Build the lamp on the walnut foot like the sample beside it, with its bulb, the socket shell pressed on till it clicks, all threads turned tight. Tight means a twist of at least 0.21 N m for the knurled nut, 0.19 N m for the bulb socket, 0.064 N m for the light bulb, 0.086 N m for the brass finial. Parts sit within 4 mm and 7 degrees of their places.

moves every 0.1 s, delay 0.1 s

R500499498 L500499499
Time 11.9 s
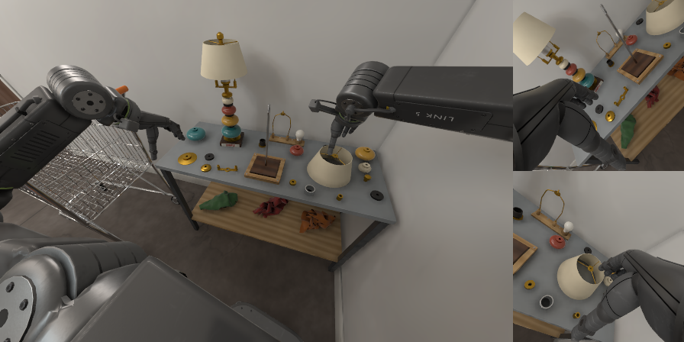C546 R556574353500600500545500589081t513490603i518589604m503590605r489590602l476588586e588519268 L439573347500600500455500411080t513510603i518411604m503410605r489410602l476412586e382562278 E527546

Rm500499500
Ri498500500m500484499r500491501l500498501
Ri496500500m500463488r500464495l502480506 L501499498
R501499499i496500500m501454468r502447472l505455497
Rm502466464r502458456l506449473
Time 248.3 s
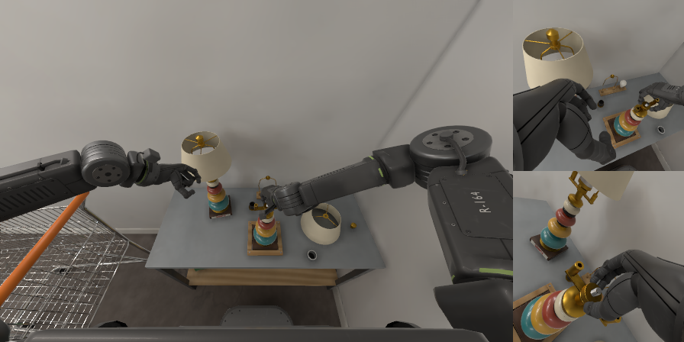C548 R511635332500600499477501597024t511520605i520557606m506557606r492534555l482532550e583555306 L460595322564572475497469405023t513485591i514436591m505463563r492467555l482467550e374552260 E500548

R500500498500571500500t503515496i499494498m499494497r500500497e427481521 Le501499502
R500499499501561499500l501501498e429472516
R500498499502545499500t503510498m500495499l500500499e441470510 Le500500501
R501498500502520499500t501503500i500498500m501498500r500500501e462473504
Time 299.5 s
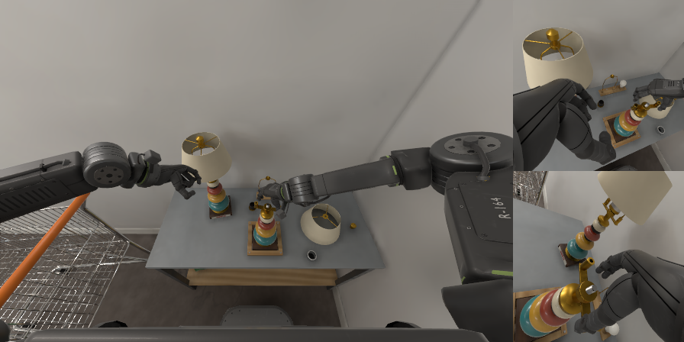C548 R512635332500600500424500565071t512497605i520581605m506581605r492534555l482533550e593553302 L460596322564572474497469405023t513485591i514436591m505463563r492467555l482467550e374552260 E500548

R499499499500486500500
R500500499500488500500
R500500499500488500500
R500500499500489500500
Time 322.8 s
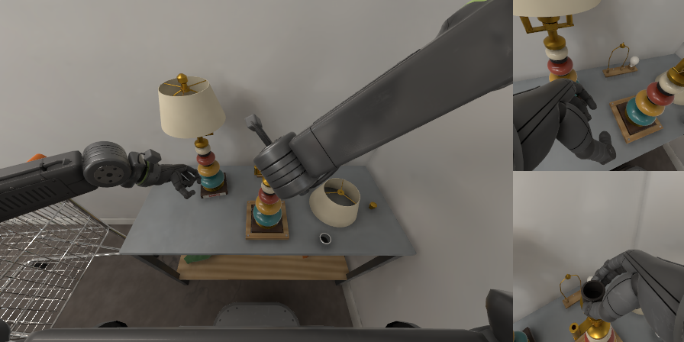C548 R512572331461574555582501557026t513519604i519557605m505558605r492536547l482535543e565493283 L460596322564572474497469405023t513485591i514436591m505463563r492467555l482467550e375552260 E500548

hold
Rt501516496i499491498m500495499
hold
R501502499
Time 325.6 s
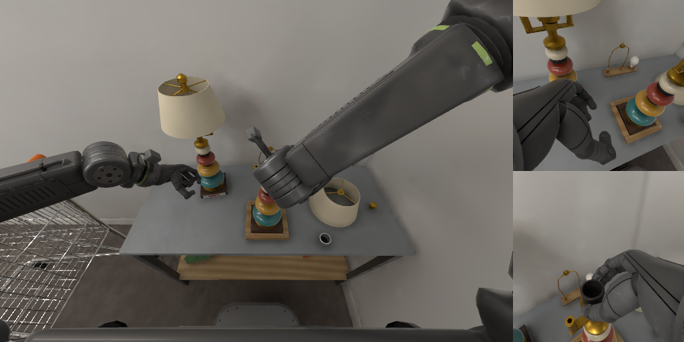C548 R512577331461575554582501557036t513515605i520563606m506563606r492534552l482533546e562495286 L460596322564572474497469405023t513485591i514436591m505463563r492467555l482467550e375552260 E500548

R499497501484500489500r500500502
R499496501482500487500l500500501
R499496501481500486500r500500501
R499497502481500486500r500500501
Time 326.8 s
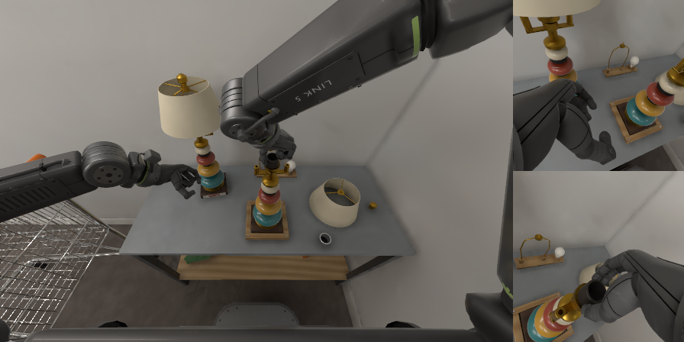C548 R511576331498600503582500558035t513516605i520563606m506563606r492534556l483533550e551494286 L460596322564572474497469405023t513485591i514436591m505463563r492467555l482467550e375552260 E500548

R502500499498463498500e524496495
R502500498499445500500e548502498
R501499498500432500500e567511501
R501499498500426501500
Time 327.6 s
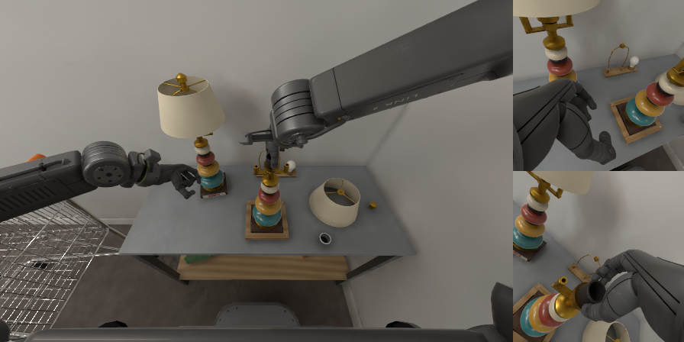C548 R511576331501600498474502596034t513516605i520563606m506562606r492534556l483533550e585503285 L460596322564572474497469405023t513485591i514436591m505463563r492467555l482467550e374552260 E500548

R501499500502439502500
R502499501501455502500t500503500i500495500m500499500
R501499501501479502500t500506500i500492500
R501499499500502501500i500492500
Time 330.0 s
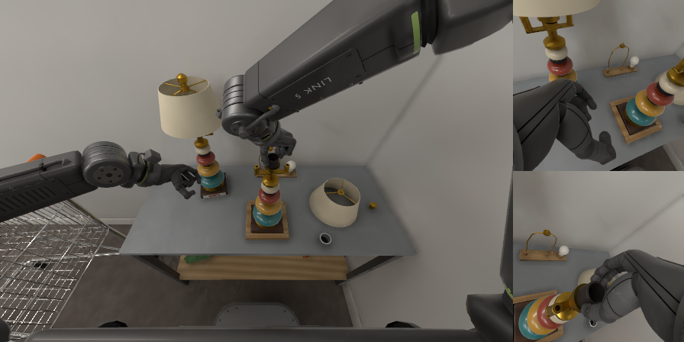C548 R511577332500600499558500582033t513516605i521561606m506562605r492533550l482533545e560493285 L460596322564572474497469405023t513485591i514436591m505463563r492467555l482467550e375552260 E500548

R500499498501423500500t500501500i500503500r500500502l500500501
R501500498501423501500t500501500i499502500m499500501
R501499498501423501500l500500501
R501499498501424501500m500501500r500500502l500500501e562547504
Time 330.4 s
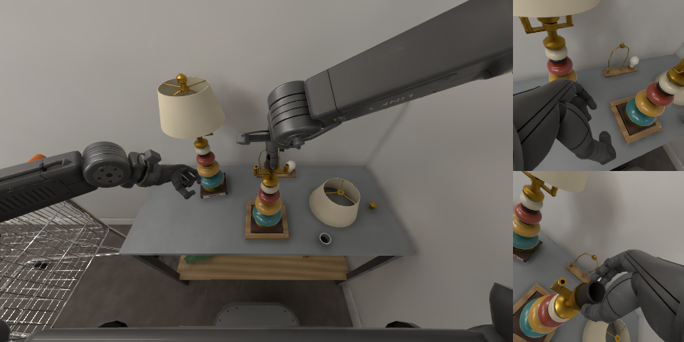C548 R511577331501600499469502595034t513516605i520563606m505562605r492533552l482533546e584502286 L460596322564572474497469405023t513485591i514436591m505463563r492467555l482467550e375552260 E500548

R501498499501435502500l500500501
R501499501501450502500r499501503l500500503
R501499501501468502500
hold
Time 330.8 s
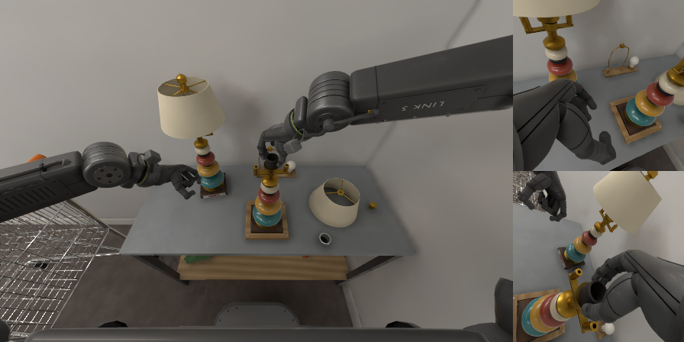C548 R511577331501600500420501560034t513516605i520563606m505563605r491534555l482533549e596515288 L460596322564572474497469405023t513485591i514436591m505463563r492467555l482467550e374552260 E500548

hold
hold
hold
hold
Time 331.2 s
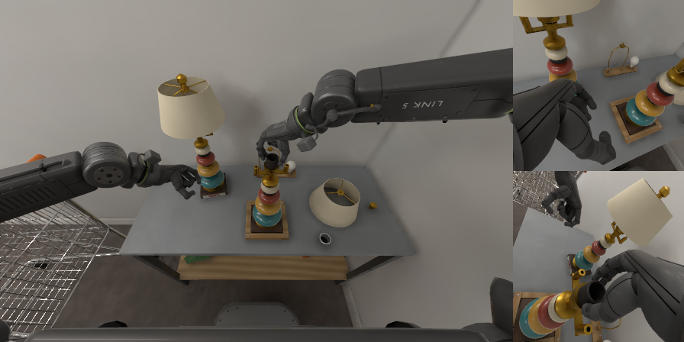C548 R511577332500600500416500555034t513516605i520563606m505563605r491534555l482533550e597517288 L460596322564572474497469405023t513485591i514436591m505463563r492467555l482467550e375552260 E500548

R501499499500508500500t500501500i500497499m500499500
R501499499500518500500t500505500i500493499m500495500
R501500498500537500500i500494500
R500500498500553500500t500505500i500501500m500495500
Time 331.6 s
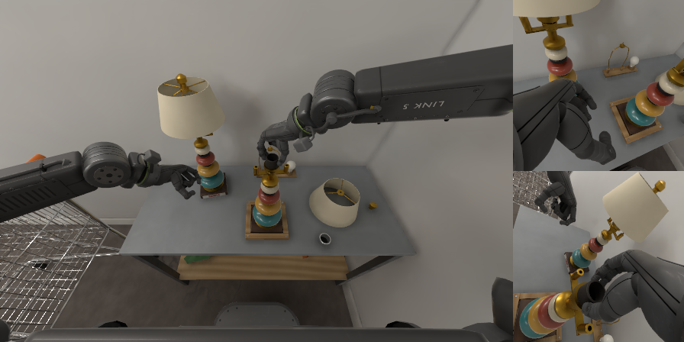C548 R511577331500600500426501567028t512519605i520559605m505560605r491534555l482533550e595513287 L460596322564572474497469405023t513485591i514436591m505463563r492467555l482467550e374552260 E500548

R500500498500566500500t501503500i499499500m500499500
R501499499501573500500t501506499i499496499m500496499r500500499l501500499
R501499500502576500500t502510497i499493498m499493497r500500497l501500498e433469505
R501498500502577500500t502511497
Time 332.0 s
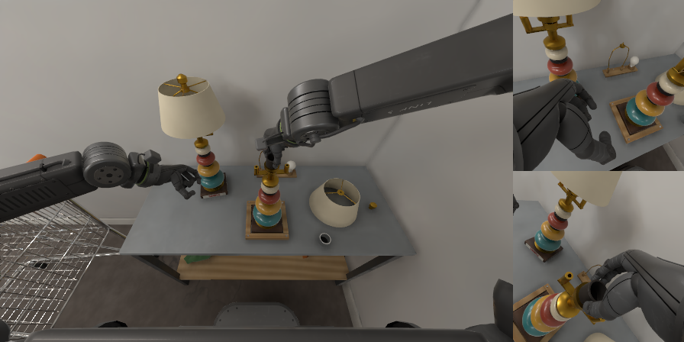C548 R511577331500600498490502599027t513520605i520559605m505560605r491534554l482533549e580502287 L460596322564572474497469405023t513485591i514436591m505463563r492467555l482467550e375552260 E500548

R501498499502577499500t501512497i499492499m500492498l501500498e422478502
R502498499502577499500i499493499r500500498l500500498e417480495
R502498498501577499500t501513497m500494498r500500498e416485491
R501498498501576499500r500500498l500500498e422493491
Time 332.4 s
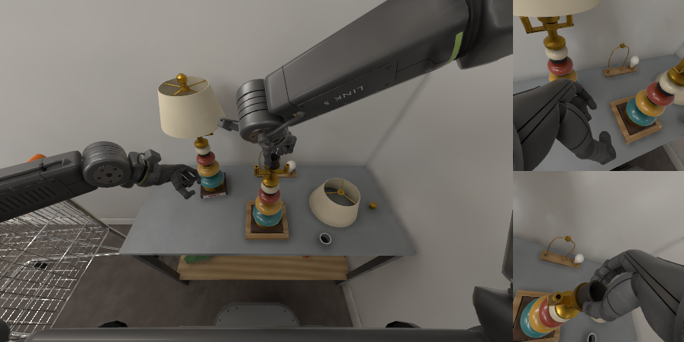C548 R511577332500600499567501574026t513519604i520558605m506558605r491534551l482533546e556495287 L460596322564572474497469405023t513485591i514436591m505463563r492467555l482467550e375552260 E500548

R501498498501564499500e435499491
R501498498501547500500t501511498i499495499m500495499r500500498e450501491
R501498498501521500500t501504500i500498500m500498500r500501500e476501495
R501499498501497500500t500499500i500501500m500501500r500500501l500500501e502501502
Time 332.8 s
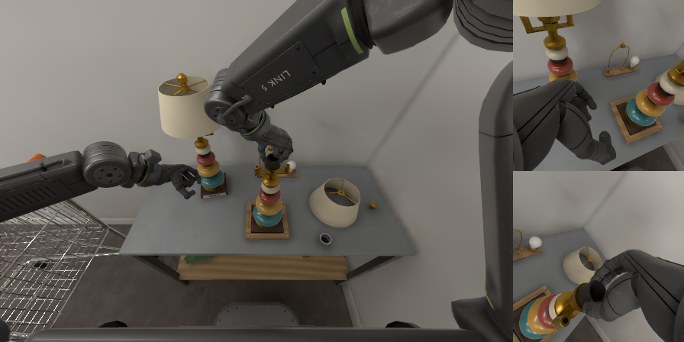C548 R511577331500600500597500524027t512519605i520558606m506559606r492534550l482533545e539494284 L461596321564572474497469405023t513485591i514436591m505463563r492467555l482467550e375552260 E500548

R502499498500470500500i500501500e529500507
R502499499500448500500t500498500i500502500m500502500
R501499499500433500500t500498500i500502500m500502500e558497502
R500499498500426500500t500498500i500502500m500502500e569503503
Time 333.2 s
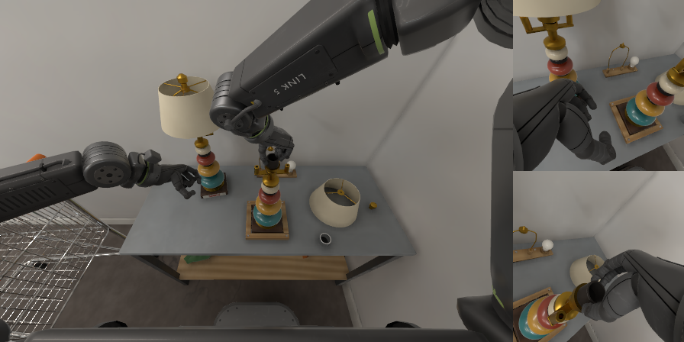C548 R512577332501600500572500570033t513516605i520561606m505561606r492534551l482533546e549493285 L460596322564572474497469405023t513485591i514436591m505463563r492467555l482467550e375552260 E500548

R500499498500423500500e579513506
R500500498500422501500t500500499i500501500r500500501l500500501
R500500498500422501500t500501500r500500502
R501500498500423501500t500501500r500500503l501500503e574530498
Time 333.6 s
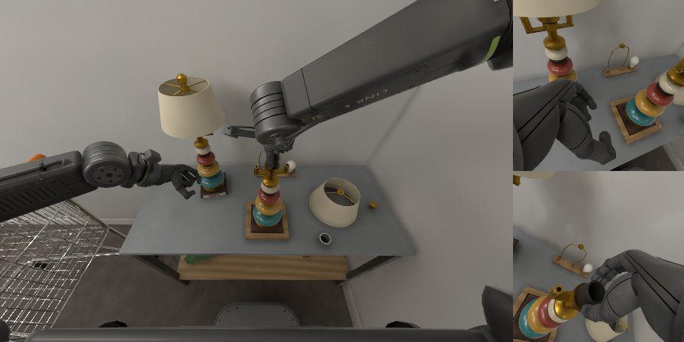C548 R511577332501600499507501600034t513516604i520562606m505562605r492534552l482533547e573498286 L460596322564572474497469405023t513485591i514436591m505463563r492467555l482467550e375552260 E500548

R501499498500424501500
R501498498501426501500r500500502l501499502e560547504
R501498500501437502500l500500501
R502499501502452502500t500502500i500497500m500499500r500500501l500500501
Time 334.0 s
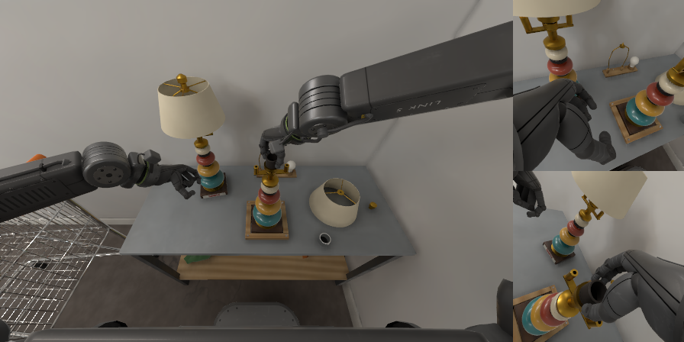C548 R511577331502600499434502575033t513516605i520562606m505562606r492534555l482533549e592510287 L460596322564572475497469405023t513485591i514436591m505463563r492467555l482467550e375552260 E500548

R502499501501476502500t500505500i500494500
R501500500501499501500t500505500i500494500
R500499498500526501500t500505500i499499500
R500500498500548500500t500504499i499496499m500497499
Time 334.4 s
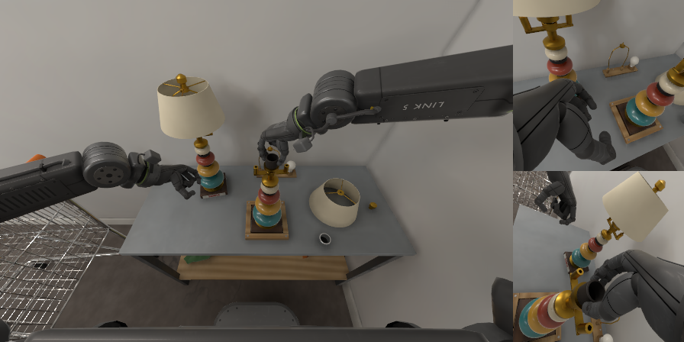C548 R511577332501600500424500565029t512519605i521559606m505561605r492534555l482533550e595514287 L460596321564572474497469405023t513485591i514436591m505463563r492467555l482467550e374552260 E500548

R500500498500564500500t501508498i499494498m500495499r500500498l500500498
R500499500501572500500t502511497i499491498m500493498e444462501
R501499500502576501500r500500497l501500498
R501498500502577500500m500495498l501501498e428473505
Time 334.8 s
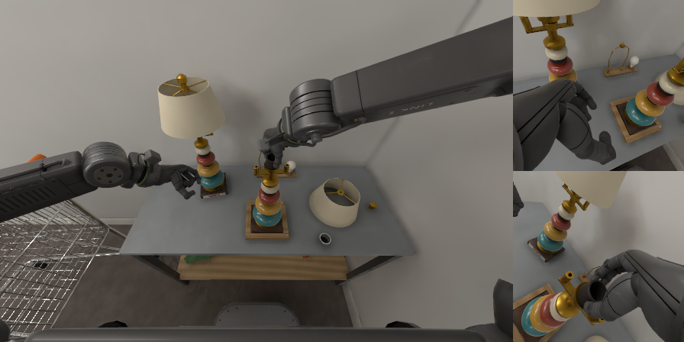C548 R511577331500600498486502599026t512520604i521558606m506559605r492534553l482533548e581502287 L460596322564572474497469405023t513485591i514436591m505463563r492467555l482467550e375552260 E500548

R501499499502578500500r500500498e424479505
R501499499501578499500r500500498l500500498e417480498
R502499499501577499500e415483491
R502498499501577499500t503512497m499497499r500500498l500500498e421492491
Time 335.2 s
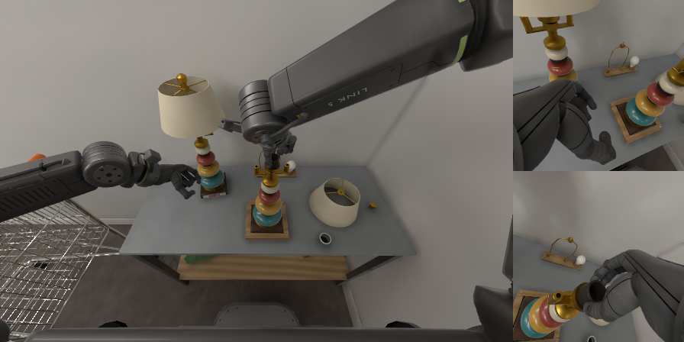C548 R511577332500600499564501577026t512519604i521557606m506559604r492534551l482533546e557495287 L460596322564572474497469405023t513485591i514436591m505463563r492467555l482467550e375552260 E500548

R501498498501566499500e433498491
R501499498501551500500t503511498i499495499r500500498e447501491
R501499499501526500500t501505500i499498500m500499500r500500499
R501499499501502500500t500499500i500499500m501500500r500500501l500500501e496501500
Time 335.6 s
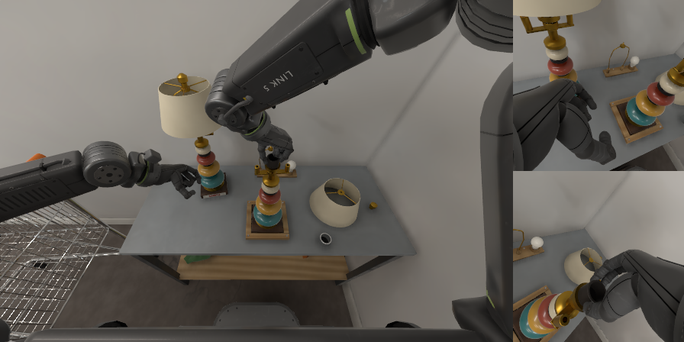C548 R511577332500600500597500524027t512518605i521558606m505559605r492534549l482534544e539494284 L461596322564572474497469405023t513485591i514436591m505463563r492467555l482467550e375552260 E500548

R501499498500475500500t500499500i500501500m501501500e525501507
R502499499500452500500t500498500i500502500m500502500
R502499499500435500500t500498500m500502500e556496503
R501499499500427500500e565500501
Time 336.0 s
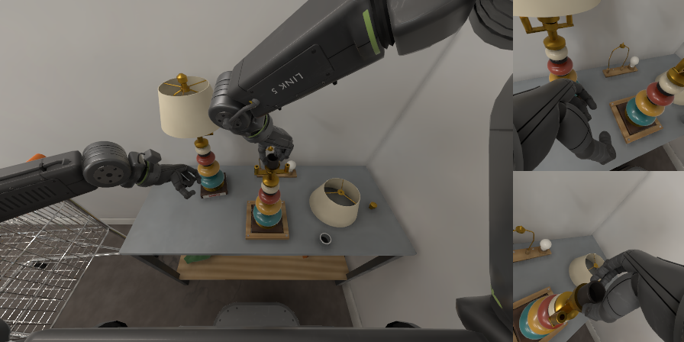C548 R512577332500600500581500559032t512516605i521560606m505561605r492534550l482534545e549493285 L460596322564572474497469405023t513485591i514436591m505463563r492467555l482467550e375552260 E500548

R500499497500424500500e577511506
R500499498500423501500
R500499498500422501500t500501500i500503500r500500501l500500501
R501500498500422501500i500503499r500500502l500499502e576530498
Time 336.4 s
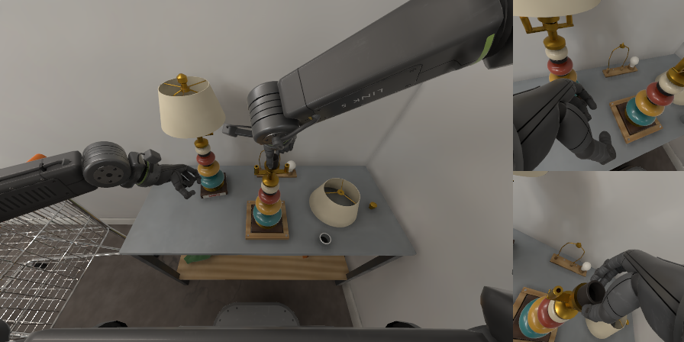C548 R511577332501600499501501600033t512516605i521562606m505561605r492534551l482533546e572497286 L460596322564572474497469405023t513485591i514436591m505463563r492467555l482467550e375552260 E500548

R501500498501423501500i499502499m500501500l501499502
R501499498501425501500r500500502l501499502e561544502
R501499499501434501500r500500502e550550508
R501498501501449502500l500500501
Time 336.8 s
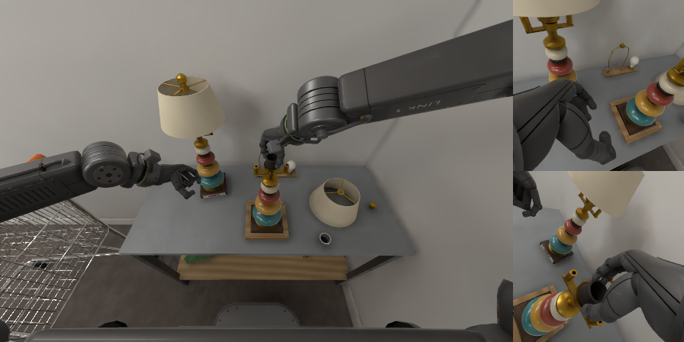C548 R511577331502600499436502577034t512516605i520563605m505562605r492533553l483532548e592509287 L460596322564572475497469405023t513485591i514436591m505463563r492467555l482467550e375552260 E500548

R502499501501466502500r500500502l500500501
R501499500l500500501
Rl500500501
hold
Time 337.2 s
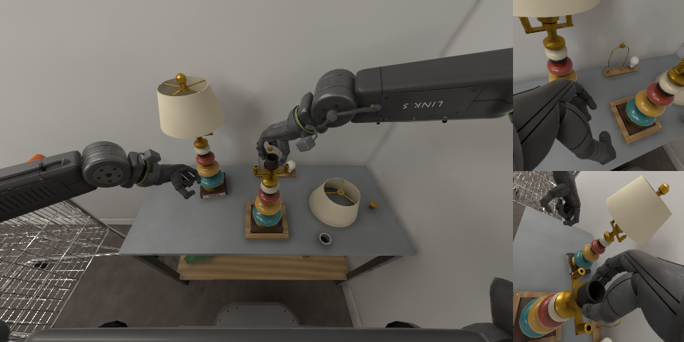C548 R511577331500600500417500555034t512516605i520563605m505562605r492533555l482532549e597517288 L460596321564572474497469405023t513485591i514436591m505463563r492467555l482467550e374552260 E500548

hold
hold
R501500499500501500500t500501500
R501500499500508500500t500505500i500496500m500496500
R501500499500518500500t500505500
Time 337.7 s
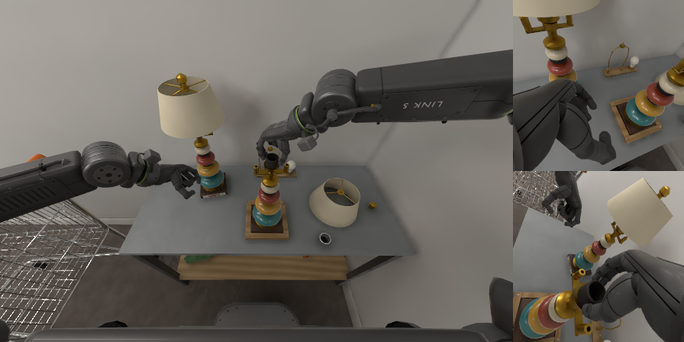C548 R511577332500600500417500555033t512517605i520563605m505562605r492533555l482532550e597517288 L460596322564572474497469405023t513485591i514436591m505463563r492467555l482467550e374552260 E500548

R500499498500536500500t500505500i500496500m500496500
R500499498500553500500t501502499i500501500m499500500
R500499498501566500500t502506499i500498500m500498500e453458498
R500499500501573500500t502510497i499495499m500495498r500500498l500501498
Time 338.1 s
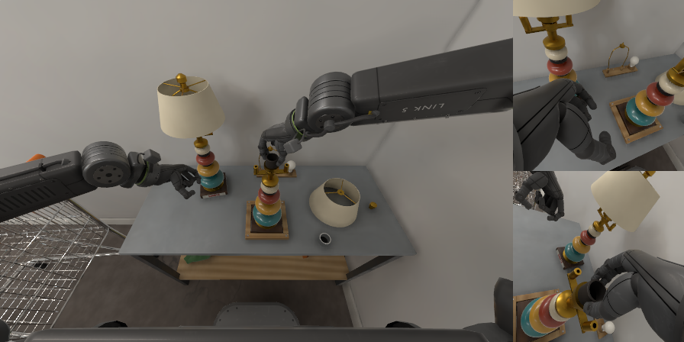C548 R511577331501600499444502583029t512520604i520561605m505561605r492533555l482532550e589507287 L460596322564572474497469405023t513485591i514436591m505463563r492467555l482467550e374552260 E500548

R501498500502576500500t502511498i499493499m500493498l501500498e432466504
R501498500502577500500r500500497l501500498
R501498500502578499500t502512498l501500498e422478503
R501499499501578499500r500500498e416480496
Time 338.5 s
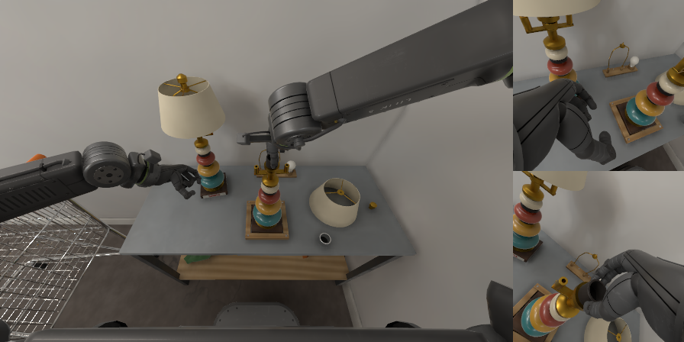C548 R511577332500600499521501598027t512520605i520559605m505559605r492533552l483533547e569498288 L460596322564572474497469405023t513485591i514436591m505463563r492467555l482467550e375552260 E500548

R501499499501578499500t502513497i499496499r500500498l500500498e416485492
R501498499501576499500e422493491
R501498499501564499500r500500498l500500498e435499490
R501499499501547500500t502511498i500497499m500497499e450501490
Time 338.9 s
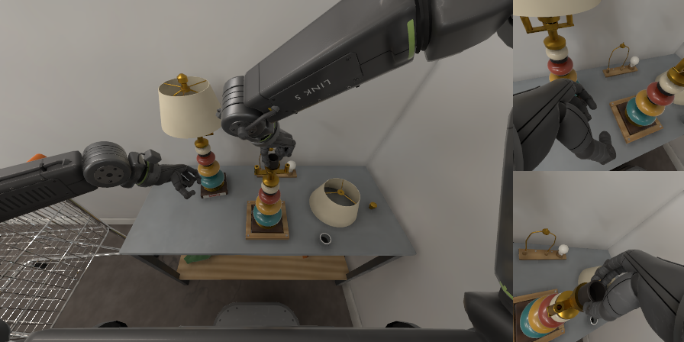C548 R512577332500600500586500550027t512519605i520558605m505558605r492533550l483533545e545494286 L460596322564572474497469405023t513485591i514436591m505463563r492467555l482467550e375552261 E500548

R501499499501522500500t501504500i500499500m500499500r500501500l500501500e475501495
R501499499500498500500t501500500i500501500m500501500r500500501l500500501e501501502
R502499499499470500500t501499500i500501500e528500507
R502500499499448500500t501498500i500502500m500502500
